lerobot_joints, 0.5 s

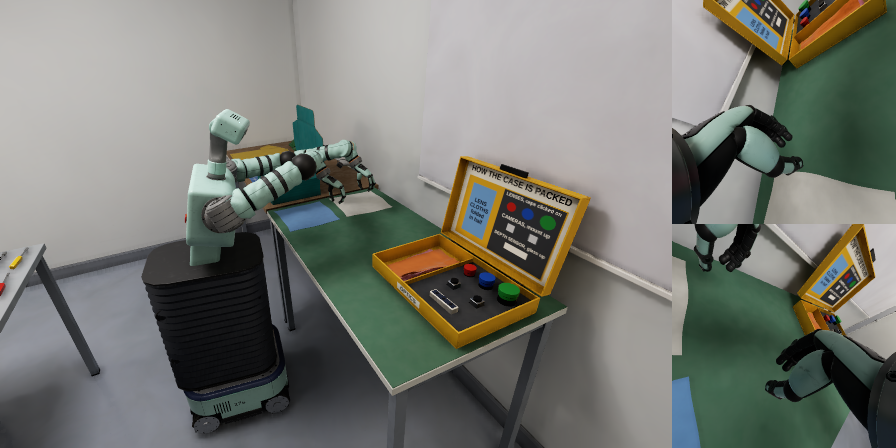R joints 127 18 -96 73 -133 117 -96, 562 50 940, 0 0 -100, 70 -71 0, 25, tips 13 21 104, 18 59 105, 4 58 105. L joints 95 40 -53 52 108 -78 5, 723 122 943, 1 0 -100, -70 71 -1, 26, tips 13 -20 105, 18 -58 106, 3 -59 105. Torso joints 152. Base. Camera 171 -1313 1556, 24 86 -46, 96 -29 -4
{"right_j1.pos": 126.8, "right_j2.pos": 18.1, "right_j3.pos": -96.2, "right_j4.pos": 73.2, "right_j5.pos": -132.6, "right_j6.pos": 116.6, "right_j7.pos": -95.8, "right_grip.pos": 31, "right_thumb_x.pos": 12.6, "right_thumb_y.pos": 20.6, "right_thumb_z.pos": 104.2, "right_index_x.pos": 17.7, "right_index_y.pos": 58.6, "right_index_z.pos": 105.1, "right_middle_x.pos": 3.6, "right_middle_y.pos": 58.3, "right_middle_z.pos": 105.1, "left_j1.pos": 94.8, "left_j2.pos": 40.1, "left_j3.pos": -52.7, "left_j4.pos": 52.1, "left_j5.pos": 108.3, "left_j6.pos": -78.3, "left_j7.pos": 5.2, "left_grip.pos": 32, "left_thumb_x.pos": 12.6, "left_thumb_y.pos": -20.0, "left_thumb_z.pos": 104.6, "left_index_x.pos": 17.8, "left_index_y.pos": -58.3, "left_index_z.pos": 105.6, "left_middle_x.pos": 3.2, "left_middle_y.pos": -58.6, "left_middle_z.pos": 105.5, "t1.pos": 152.2, "forward.pos": 0.0, "left.pos": 0.0, "turn_left.pos": 0.0}

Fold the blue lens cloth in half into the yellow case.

{"right_j1.pos": 126.8, "right_j2.pos": 18.1, "right_j3.pos": -96.2, "right_j4.pos": 73.1, "right_j5.pos": -132.6, "right_j6.pos": 116.6, "right_j7.pos": -95.9, "right_grip.pos": 32, "right_thumb_x.pos": 12.6, "right_thumb_y.pos": 20.3, "right_thumb_z.pos": 104.3, "right_index_x.pos": 17.6, "right_index_y.pos": 59.0, "right_index_z.pos": 105.4, "right_middle_x.pos": 3.5, "right_middle_y.pos": 57.9, "right_middle_z.pos": 104.9, "left_j1.pos": 94.8, "left_j2.pos": 40.0, "left_j3.pos": -52.7, "left_j4.pos": 52.0, "left_j5.pos": 108.3, "left_j6.pos": -78.3, "left_j7.pos": 5.1, "left_grip.pos": 32, "left_thumb_x.pos": 12.2, "left_thumb_y.pos": -19.7, "left_thumb_z.pos": 104.7, "left_index_x.pos": 17.7, "left_index_y.pos": -58.7, "left_index_z.pos": 105.8, "left_middle_x.pos": 3.1, "left_middle_y.pos": -58.6, "left_middle_z.pos": 105.8, "t1.pos": 152.3, "forward.pos": -12.5, "left.pos": 18.5, "turn_left.pos": 1.3}
